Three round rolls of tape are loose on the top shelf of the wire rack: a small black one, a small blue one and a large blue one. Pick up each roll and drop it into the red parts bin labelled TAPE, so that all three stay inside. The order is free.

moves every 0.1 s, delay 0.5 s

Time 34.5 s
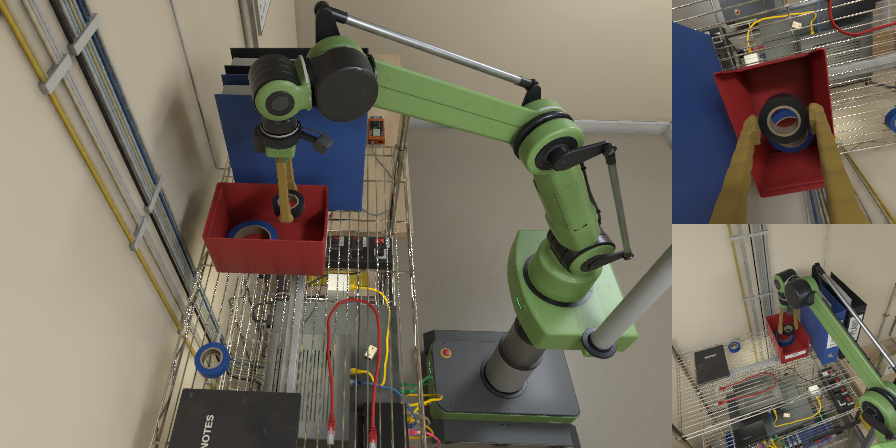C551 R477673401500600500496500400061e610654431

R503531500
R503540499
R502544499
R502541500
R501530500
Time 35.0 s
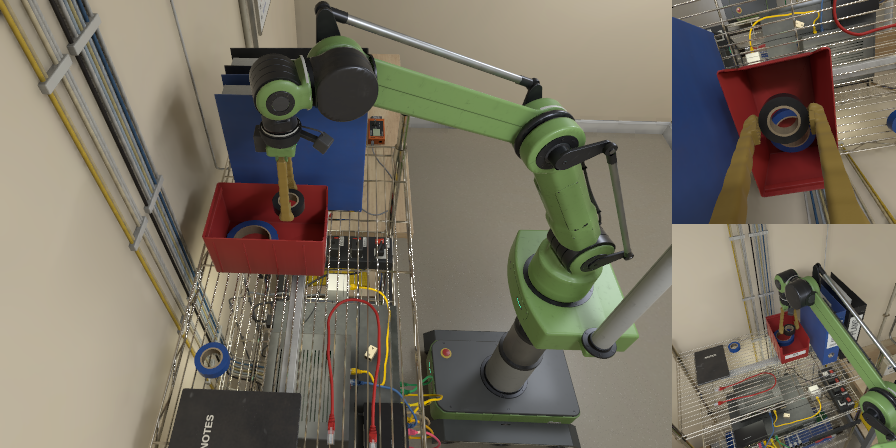C551 R477674402500600500497500400061e611653431

R501521500
R502510500
R502502500
hold
hold
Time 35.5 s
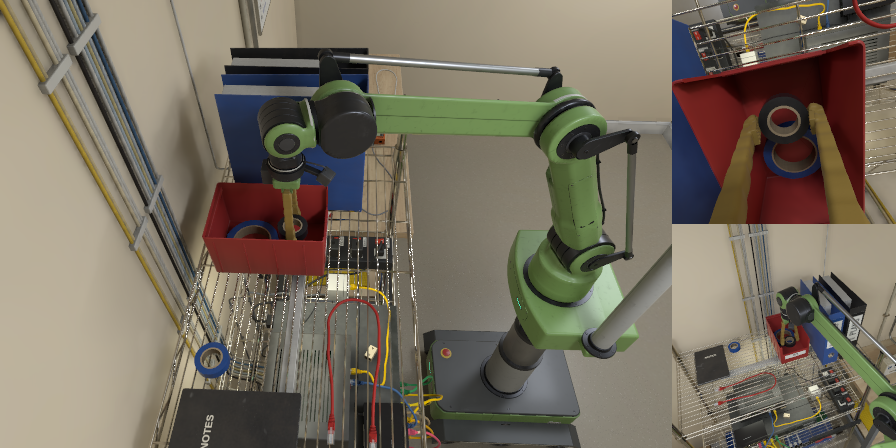C551 R478695402499600500497500400061e620648433

R501497500500500500516
hold
R502496500
R502495499
R502488499
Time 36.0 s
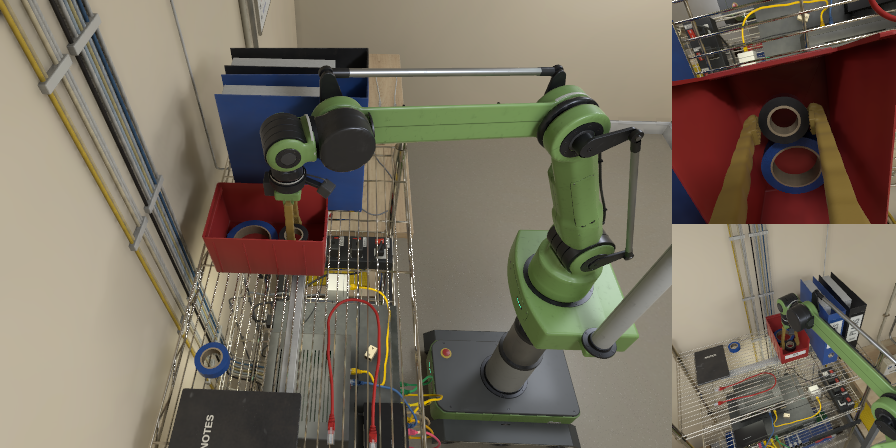C551 R478701402500600500497500400061e621648433

R502478500
R502464500
R502453498500499500500
R499449491499496502500
R495452481498492505500
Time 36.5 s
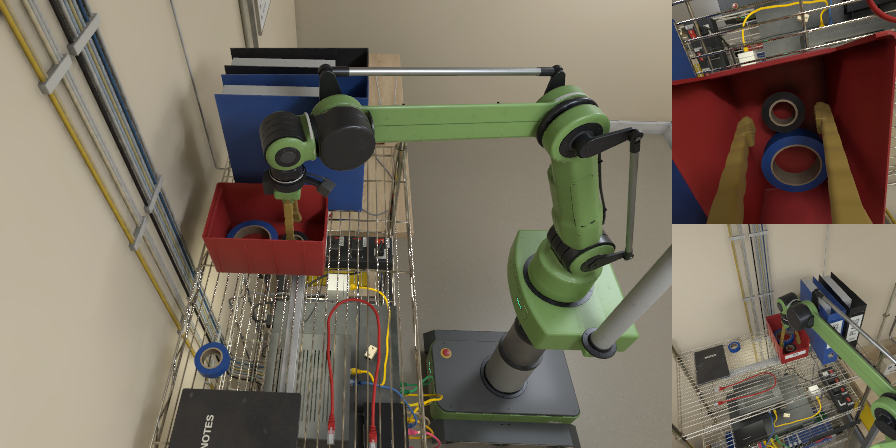C551 R478700402500600500497500400077e620648433

R491464466498489507500
R486477452497486508500
R483492445497484509500
R482501444496484510500
R481508445496484510500
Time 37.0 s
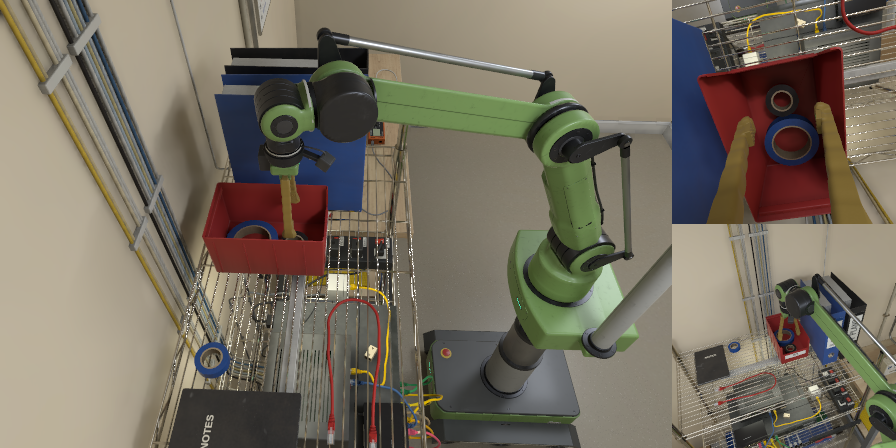C551 R478681400499600500499500400077e615651432

R478513445496484509500
R475519448496484509500
R475522452496484510500
R475524456496484510500
R472528459496484509500
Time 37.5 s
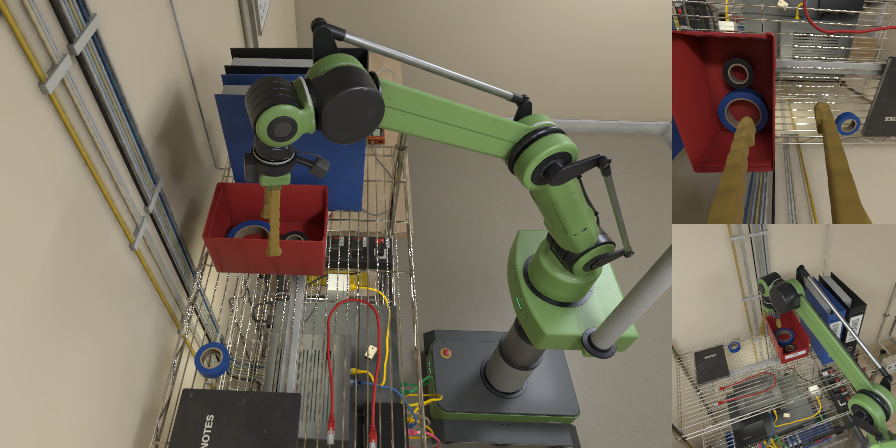C551 R470671378486599493523497403077e606658423

R471531463496485509500
R473530468496486509500
R479524476497489507500
R484518484498494504500
R492509492
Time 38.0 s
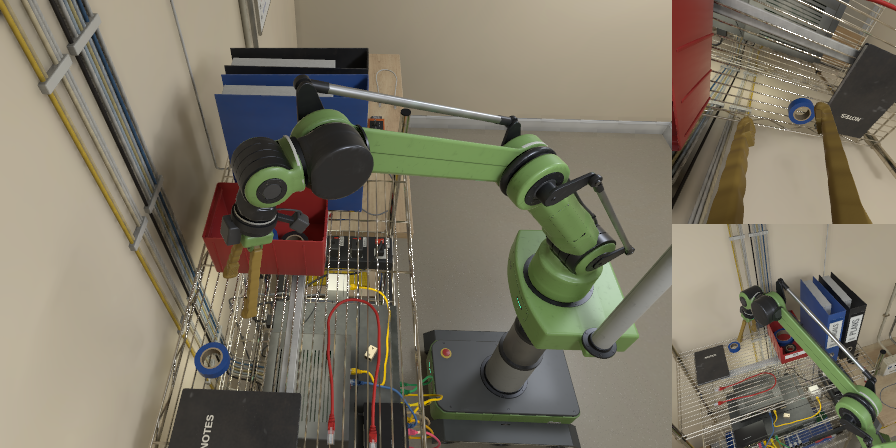C551 R457681352474595482550497414077e600664415

hold
R502498500500500500500
hold
hold
R503504500
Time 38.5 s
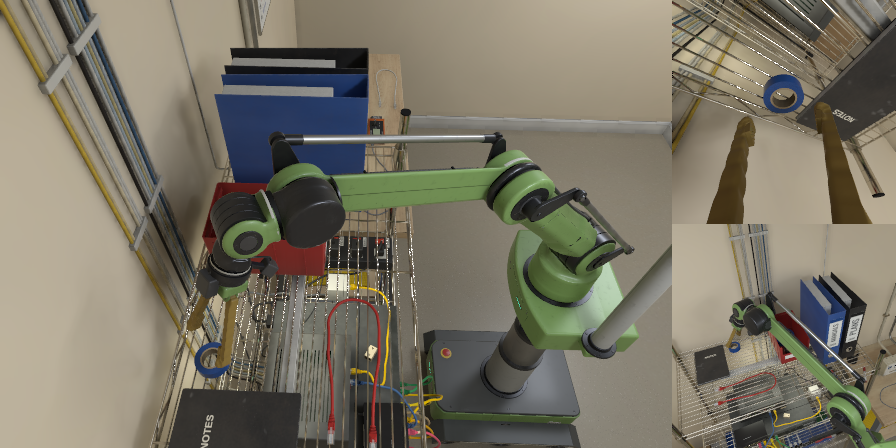C551 R444696337468590471568500426077e595670411

R503512499
R503517498
R502518499
R502516500
R501512500
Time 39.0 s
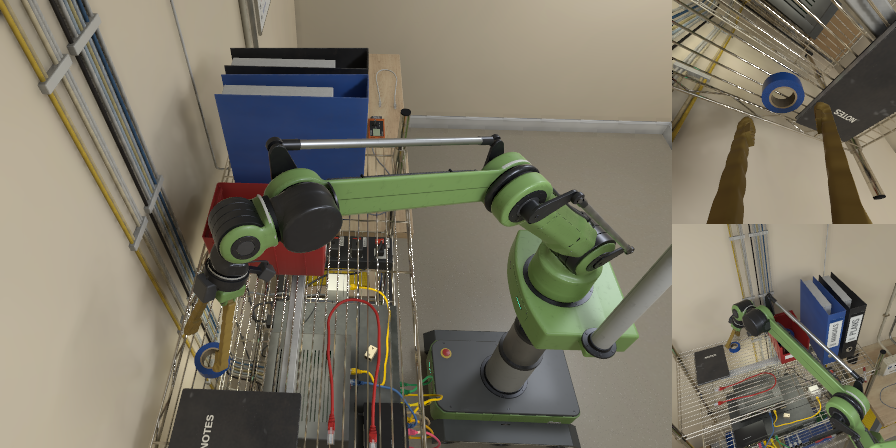C551 R443697336468590470568500427077e594670411

R501506500
hold
hold
hold
R502499499500500500460
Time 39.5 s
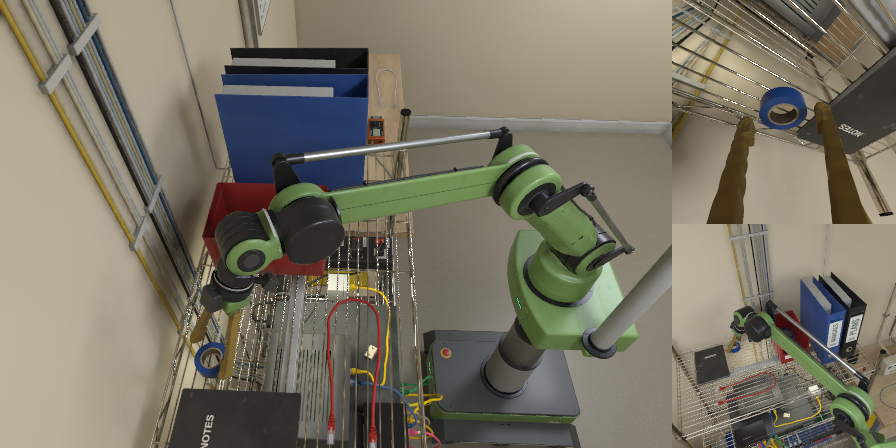C551 R444706336468590470568500427077e598666412

R502499499500500500460
R502498500500500500460
R501498500
R501498500500500500460
R501498499500500500460
R501498499500500500490
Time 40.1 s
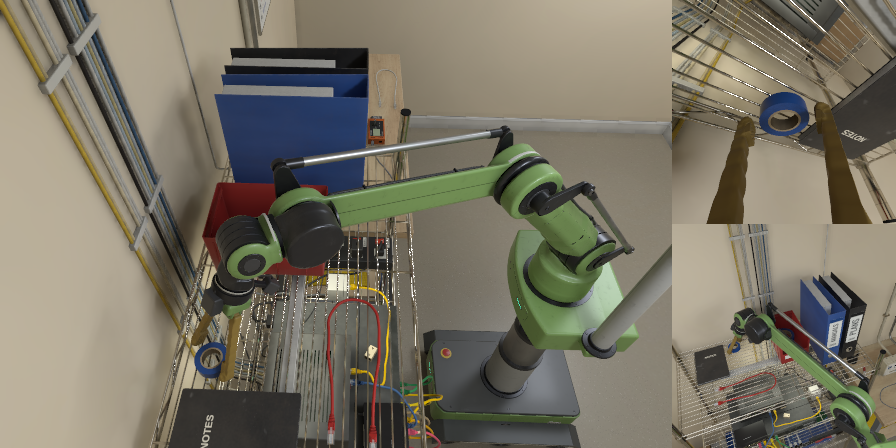C551 R444708336468590470568500427077e598666413

R501499500500500500490
R502497500500500501490
R502490501
R503481503
R507470511500503500500
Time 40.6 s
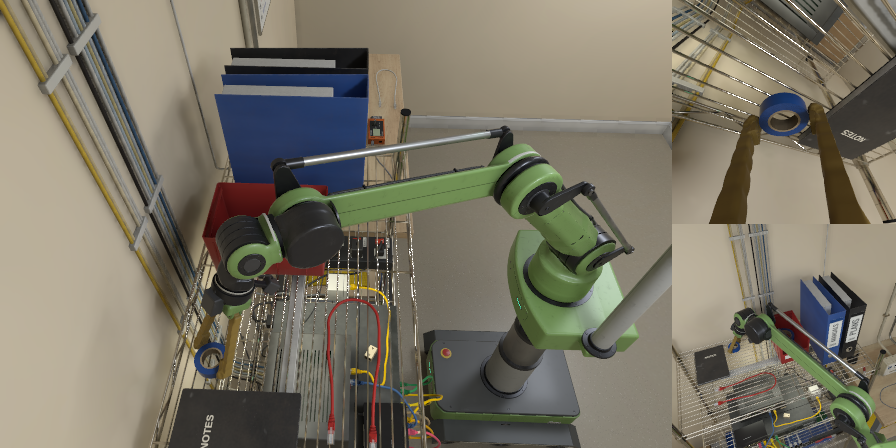C551 R444708336468590470568500427061e598666412

R512461520500507500500
R517457529500511500500
R519460534500514500500
R521463538500516500500
R523465540500516501500
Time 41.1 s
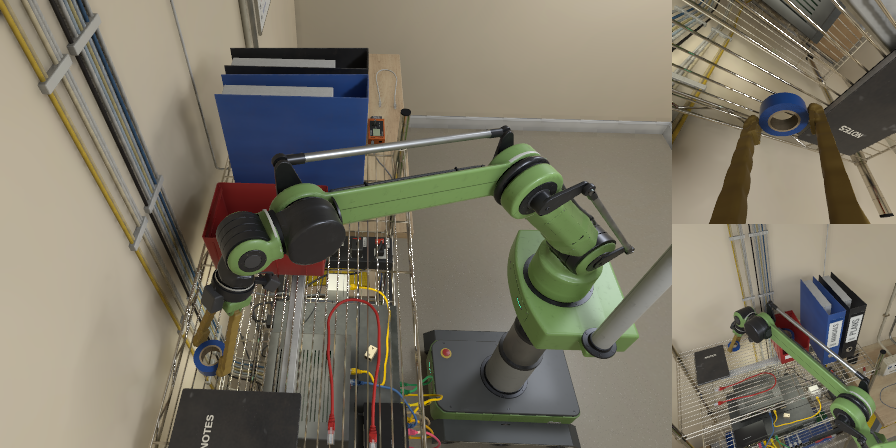C551 R444704337468590470568500427061e598666413

R524468542500516501500
R524471544500516500500
R525474546501516499500
R526479546501516500500
R527485547501516500500
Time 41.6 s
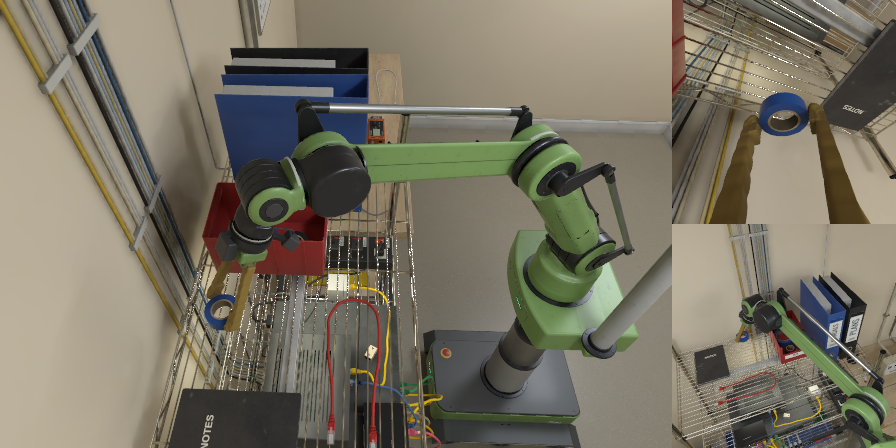C551 R452685352463590477552500415061e608657419

R528490549500516500500
R527497549500515500500
R525503545501514500500
R521506536501512499500
R515506524501509499500
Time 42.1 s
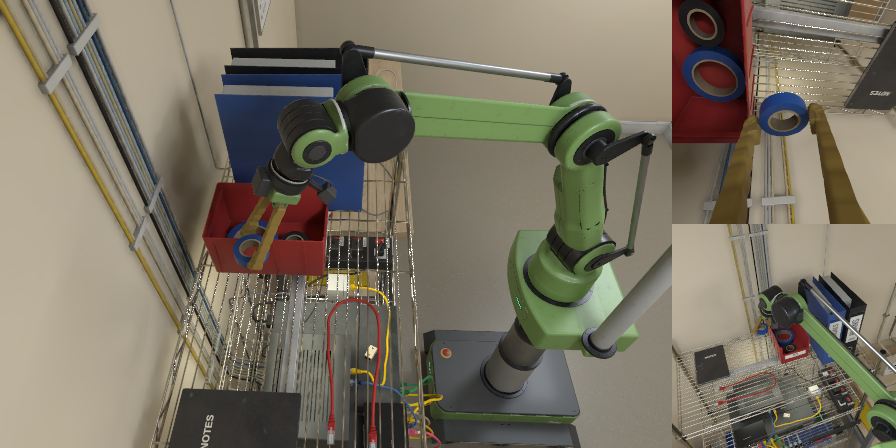C551 R463671375457590488526500403061e625646428

R507504512
hold
hold
hold
R502507500
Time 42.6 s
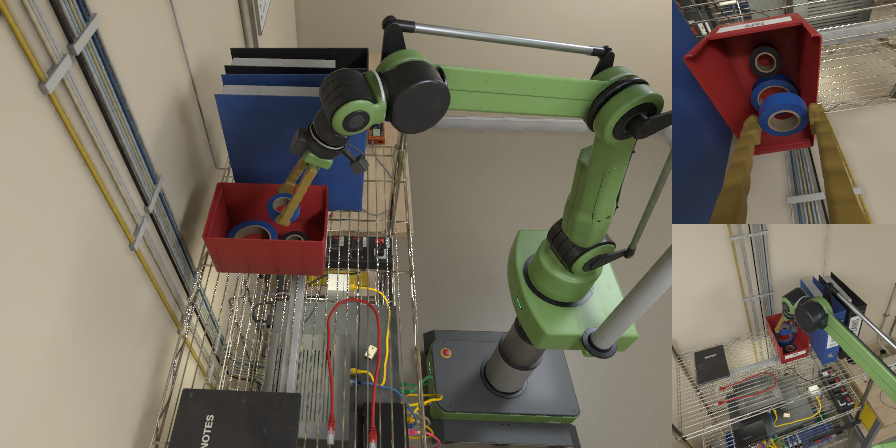C551 R476671398456590499501499400061e643640437

R502518500
R501532499
R501541499
R501544499
R502540500
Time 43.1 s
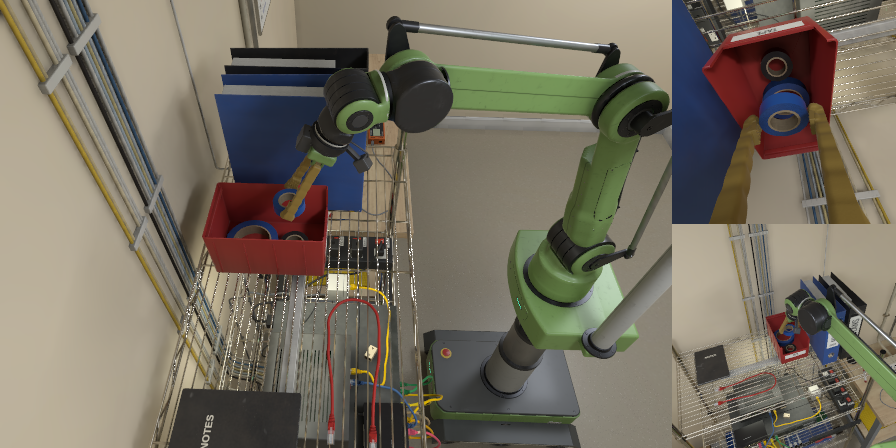C551 R477672402456590502497500400061e645639438

R502531500
R502521500
R502509500
R501503500
hold
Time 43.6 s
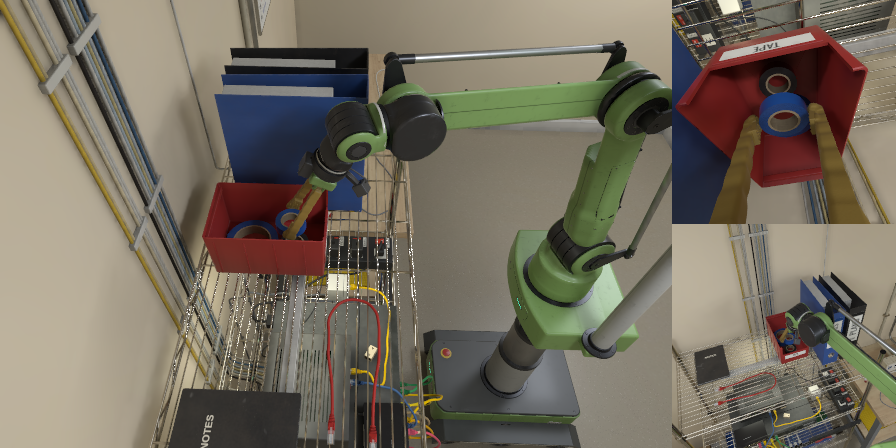C551 R477689401456590502497500400061e648638438

hold
R502497499500501500522
R502496499
hold
R501495500
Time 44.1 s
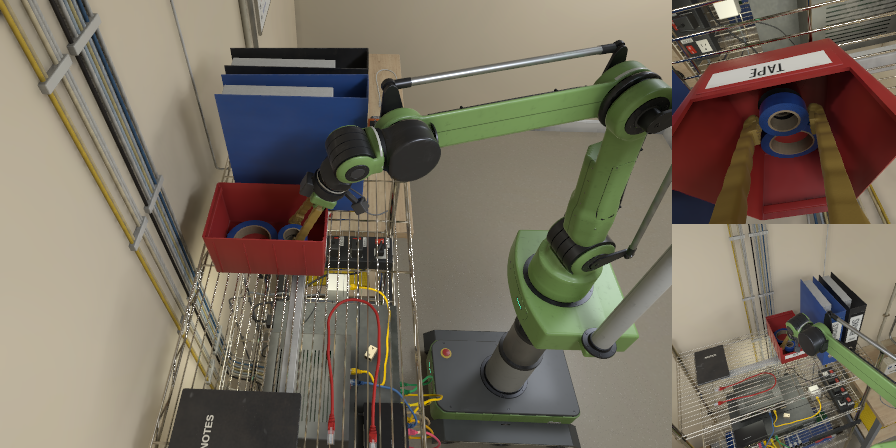C551 R477700402456590501497500400061e648638439

R501489500
R502480500
R502468500
R502457500
R504451499
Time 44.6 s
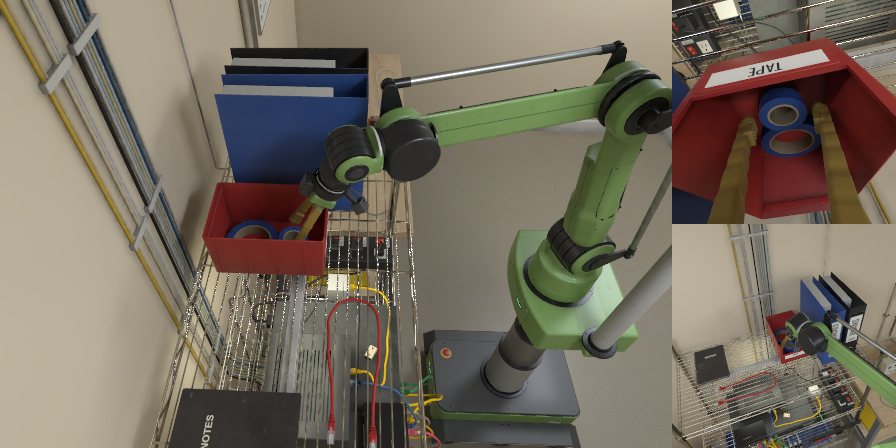C551 R477699401456590502496500400076e648638438

R508450497
R518453494
R527458490
R536467488
R539476487
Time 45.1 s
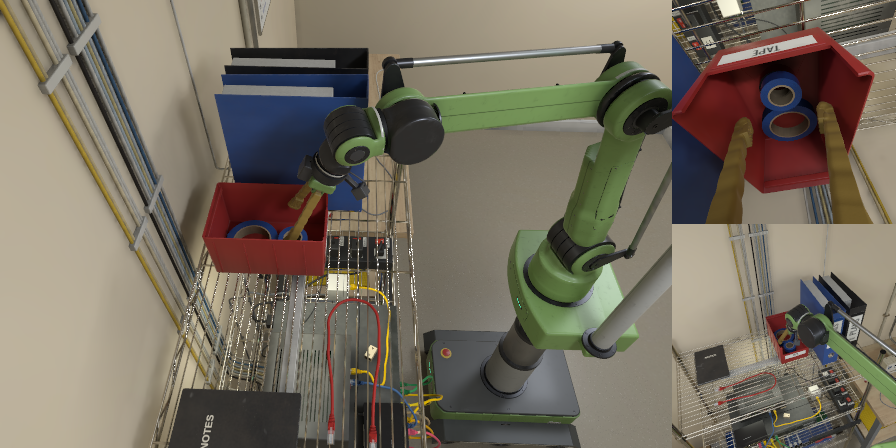C551 R477687402457590502496500400083e647639438

R534485489
R524491492
R512495495
R505498498
hold
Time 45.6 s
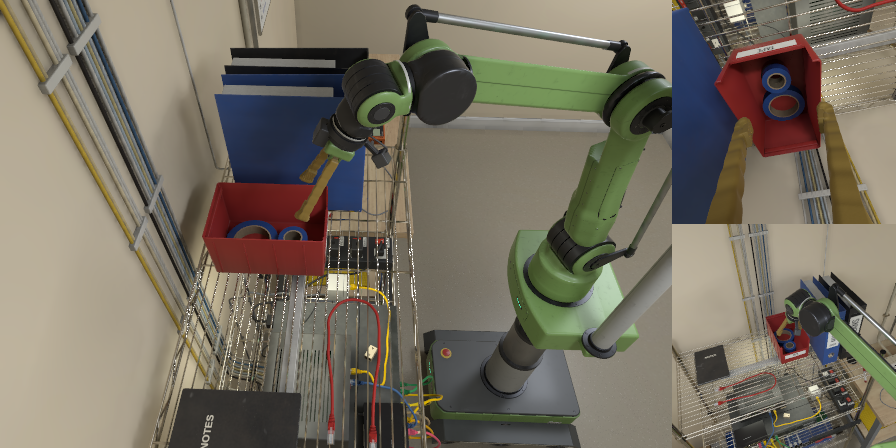C551 R487665398457590502496500400083e651638438

hold
hold
hold
hold
hold
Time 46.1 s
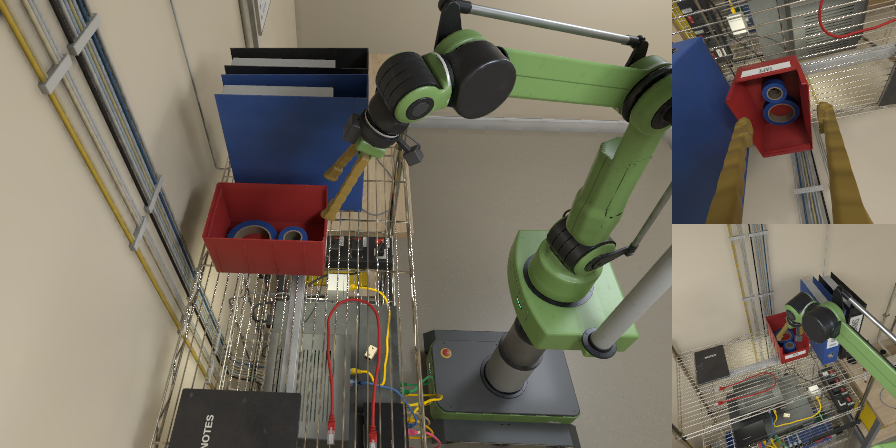C551 R497661395456590502496500400083e659637440

hold
hold
hold
hold
hold
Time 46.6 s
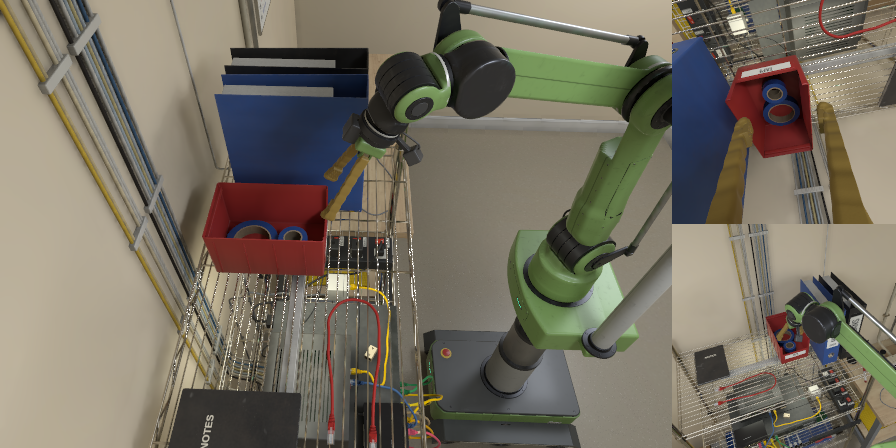C551 R497661395456590502496500400083e659637440

hold
hold
hold
hold
hold
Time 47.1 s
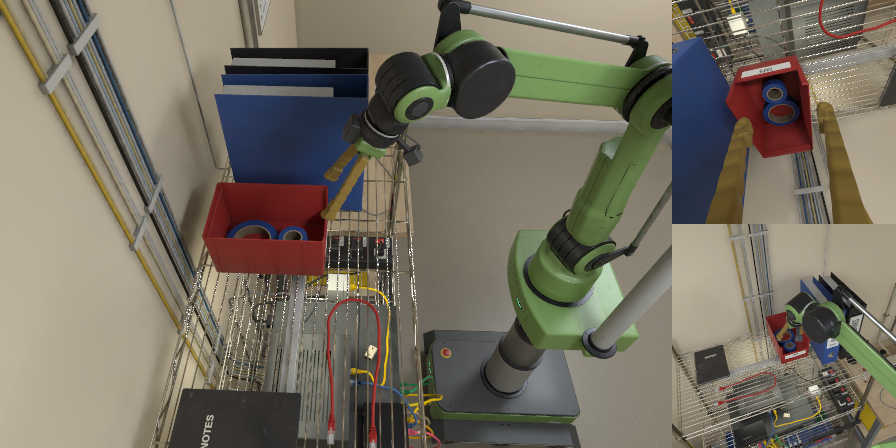C551 R497661395456590502496500400083e659637440

done
